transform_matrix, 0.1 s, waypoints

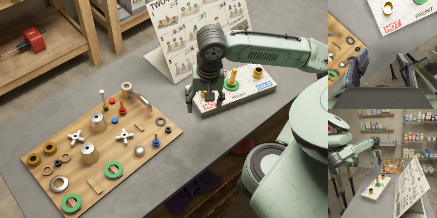R 500 -105 131, 0 -1 -100, -76 -65 1, 74. Base. Camera 172 435 943, 40 -44 -80, -75 -66 -1
matrix: 0.650 -0.760 -0.002 0.500 -0.759 -0.650 -0.013 -0.105 0.008 0.010 -1.000 0.131; gripper: 0.074
base: 0.000 0.000 0.000

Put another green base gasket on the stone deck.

matrix: 0.605 -0.797 -0.003 0.527 -0.797 -0.605 0.001 -0.009 -0.003 0.002 -1.000 0.122
